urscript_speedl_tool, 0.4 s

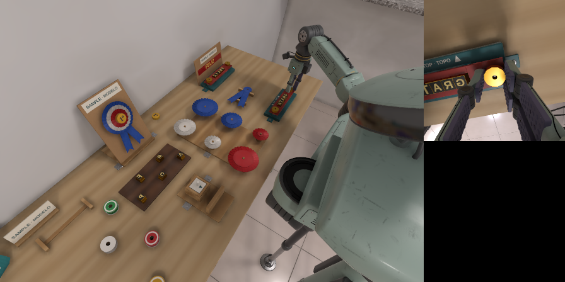R 396 673 873, 0 100 0, 73 0 68, 26. Base. Camera 1586, 3 78 63, 100 -4 0

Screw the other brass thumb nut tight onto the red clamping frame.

speedl(in_tool([-0.001, 0.000, -0.001, 0.00, 0.00, -0.01]), a=5)
rq_move(178)
set_base([0.000, 0.000, 0.000])
